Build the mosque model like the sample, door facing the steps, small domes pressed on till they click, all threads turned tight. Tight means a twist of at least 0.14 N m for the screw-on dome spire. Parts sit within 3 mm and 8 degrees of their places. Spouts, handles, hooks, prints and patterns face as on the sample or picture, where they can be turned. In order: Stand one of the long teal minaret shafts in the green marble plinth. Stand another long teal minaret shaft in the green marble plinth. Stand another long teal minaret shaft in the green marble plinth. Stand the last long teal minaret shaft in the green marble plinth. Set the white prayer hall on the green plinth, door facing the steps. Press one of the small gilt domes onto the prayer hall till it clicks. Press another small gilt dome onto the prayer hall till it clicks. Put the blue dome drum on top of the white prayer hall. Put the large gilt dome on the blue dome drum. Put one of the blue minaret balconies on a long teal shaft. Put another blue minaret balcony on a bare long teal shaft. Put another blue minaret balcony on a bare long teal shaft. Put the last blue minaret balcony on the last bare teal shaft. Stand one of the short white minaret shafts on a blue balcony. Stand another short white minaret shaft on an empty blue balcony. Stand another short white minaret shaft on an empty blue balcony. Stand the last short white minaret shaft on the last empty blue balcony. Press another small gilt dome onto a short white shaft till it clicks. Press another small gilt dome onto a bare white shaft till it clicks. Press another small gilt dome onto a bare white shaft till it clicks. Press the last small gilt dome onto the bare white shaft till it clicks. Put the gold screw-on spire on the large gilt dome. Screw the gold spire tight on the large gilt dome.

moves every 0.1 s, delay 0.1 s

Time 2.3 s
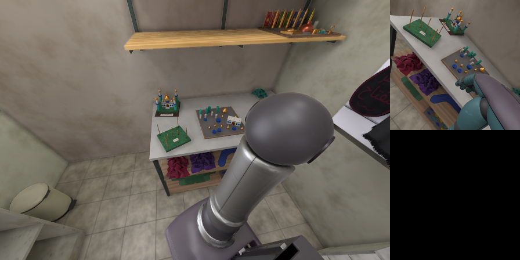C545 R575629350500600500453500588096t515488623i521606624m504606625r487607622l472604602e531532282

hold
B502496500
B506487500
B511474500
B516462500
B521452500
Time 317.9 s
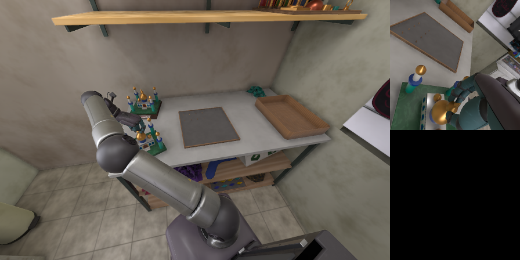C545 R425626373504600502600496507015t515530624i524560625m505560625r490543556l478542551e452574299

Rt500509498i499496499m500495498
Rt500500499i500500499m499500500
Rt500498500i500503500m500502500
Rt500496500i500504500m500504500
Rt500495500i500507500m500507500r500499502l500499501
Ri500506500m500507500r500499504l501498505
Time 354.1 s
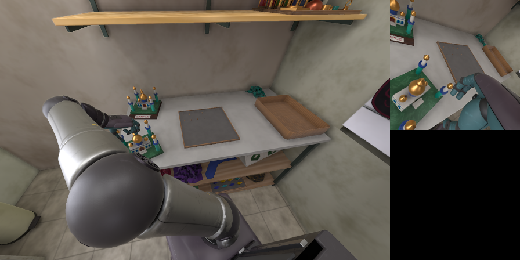C545 R429605343501600501559499581045t515516624i524577625m506577625r490541566l479539559e485541263

R504490472499476501500
R504491473499477500500
R505491474499480500500
R504494474500484500500
R504496475500489500500
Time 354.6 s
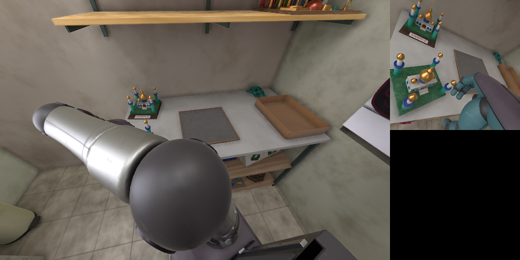C545 R430601332500600500531500595045t515516624i524577625m506577625r490541566l479539559e503535264

R503498480
hold
hold
hold
hold
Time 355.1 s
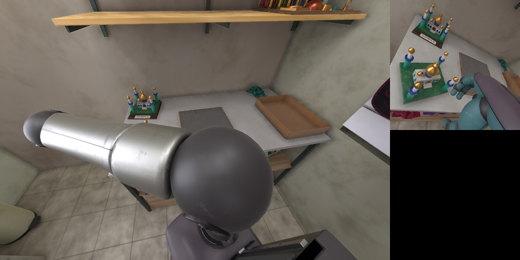C545 R430601326500600500524500597045t515516624i524577625m506577625r490541566l479539559e508534266

hold
hold
hold
hold
hold
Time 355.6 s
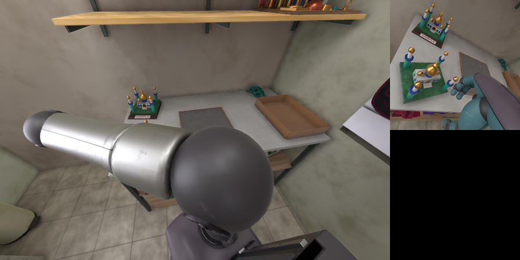C545 R430601326500600500524500597045t515516624i524577625m506577625r490541566l479539559e508534266

hold
hold
hold
hold
hold
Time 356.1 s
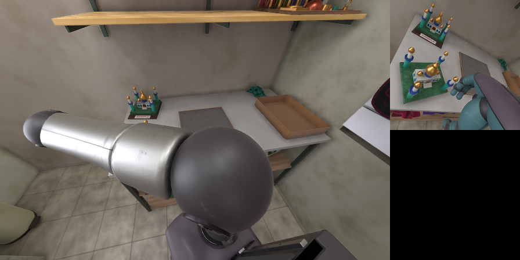C545 R430601326500600500524500597045t515516624i524577625m506577625r490541566l479539559e508534266

done
